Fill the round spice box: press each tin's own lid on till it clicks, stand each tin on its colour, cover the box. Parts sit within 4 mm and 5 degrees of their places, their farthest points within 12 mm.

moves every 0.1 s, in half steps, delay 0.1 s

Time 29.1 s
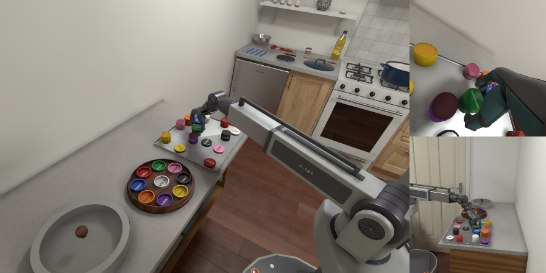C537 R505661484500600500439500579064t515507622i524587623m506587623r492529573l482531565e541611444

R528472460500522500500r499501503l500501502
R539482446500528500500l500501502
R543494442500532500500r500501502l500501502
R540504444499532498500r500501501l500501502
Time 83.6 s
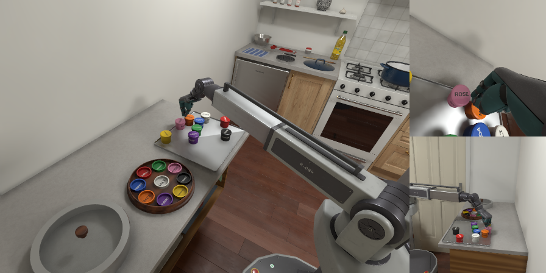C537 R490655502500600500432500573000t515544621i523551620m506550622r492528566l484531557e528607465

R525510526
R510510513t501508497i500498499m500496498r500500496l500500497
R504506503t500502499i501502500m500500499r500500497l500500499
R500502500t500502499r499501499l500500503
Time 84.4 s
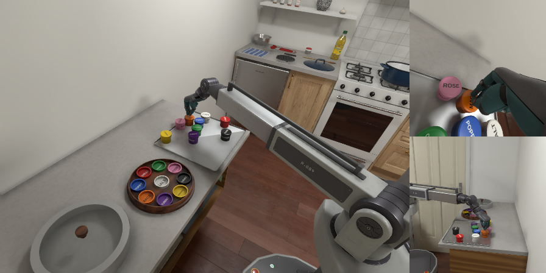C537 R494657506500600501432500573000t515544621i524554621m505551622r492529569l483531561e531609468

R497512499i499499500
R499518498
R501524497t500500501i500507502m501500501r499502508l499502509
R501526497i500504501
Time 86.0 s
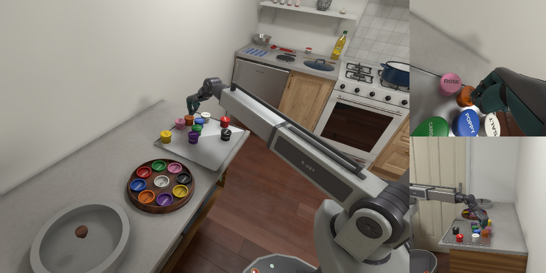C537 R500656504500600501432500574000t516546621i524553621m507550622r491530572l483531562e537607465

R547504478r500499496l501500496
R531508485r500499496
R516510492t500507497i499497499m499497498r500499496l500500497
R504508498t499501499i500500499m498500500r500500496l500500498
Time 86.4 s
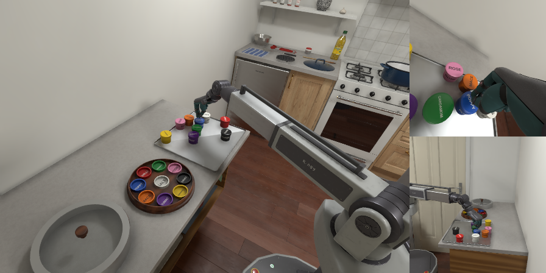C537 R508657500500600501432500573000t517546621i524554621m507550622r491529568l484531558e544608462

Ri500500499l500500502
R497500499t500501499i500499500r500501500l500501504
Rt500502499r500501502l500500506
R499500498500498500500l500500505
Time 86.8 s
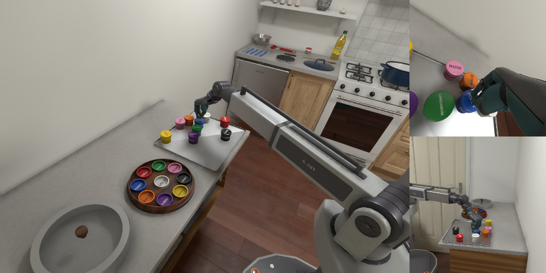C537 R508657500500600501432500573000t516545621i524555621m505550622r492529568l483531559e544609462

Rr500500501l500500504
Ri499498499
R497500499
R497504499
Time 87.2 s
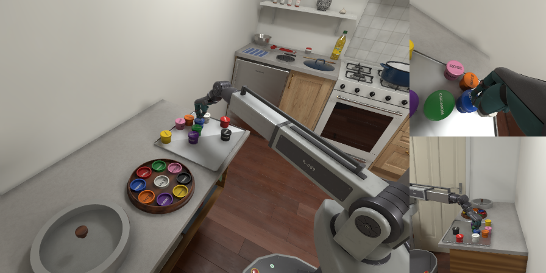C537 R508657500500600500432500573000t516545621i524555621m505550622r492530570l483531562e544609462

R497512499t499503499m501498499
R497518499
R499522498
R501526497
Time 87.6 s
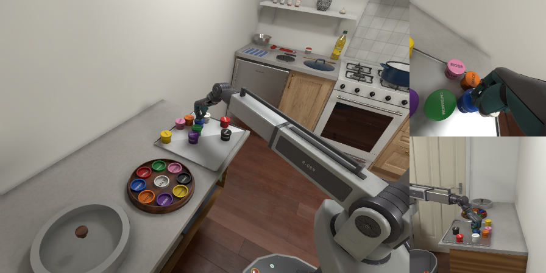C537 R507660500500600501432499573000t516545621i524555621m506550622r492530570l483531562e544611462

R501534497t500506498i499497499m500497499r499500500l501500502
R499538498t500512495i499493498m499494497r500500499l501500501
R499538498t501516493i498491497m499492496r500500496l501500499
R499532498l501500497
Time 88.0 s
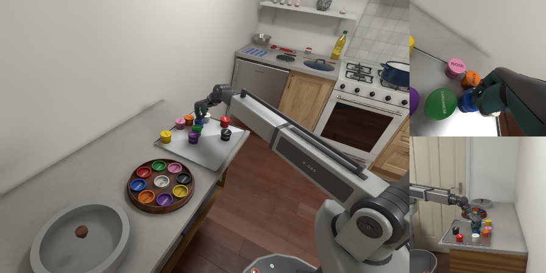C537 R508660500500600502431498573000t516546620i524554621m506550622r492530570l483531562e544612462

R498518501l501500497
R496502502t501514494r500500496l501500497
R496490502
R502478508r500500496
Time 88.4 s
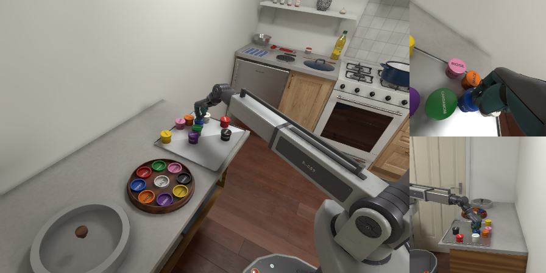C537 R507660500500600501431500573000t516547620i524554621m506549622r492529566l483530558e544611462

R509472515
R518478534t501514493l500501500
R528488555
R532498562
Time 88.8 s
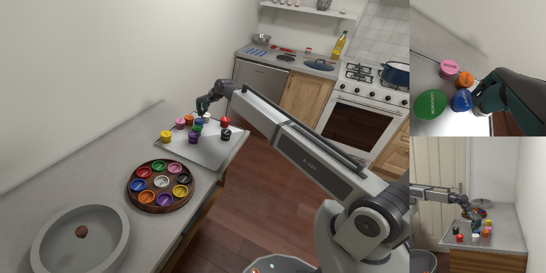C537 R511655507500600500432500573000t516547620i524554621m506549622r492529564l483531557e547607468

R527504553l501500500
R519508535t500511495i498494498m499495498r500499498l501500499
R509510518t499501499i500499499m499500500r500499497l501500498
R503508507t499500500i500499500r500500499l501500502
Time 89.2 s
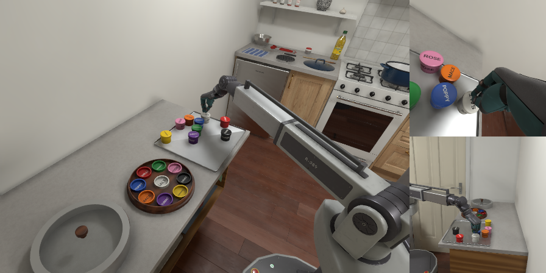C537 R516657515500600500431500573000t516547620i524555621m505550622r492529563l483531556e550608476

Rr499501502l501500505
R499500498r499501504l501500506
Rr499500504l500500506
hold
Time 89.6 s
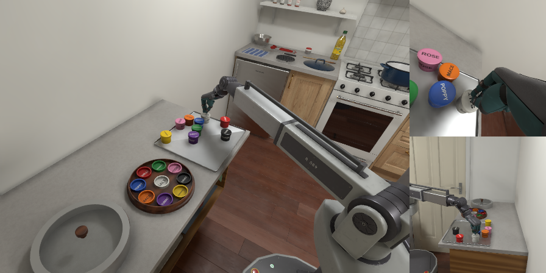C537 R516657516500600500432500573000t516545621i524555621m505550622r492530568l483531560e551609476

R497504499r500500501
R499510498l501500502
R499518498
R499524498
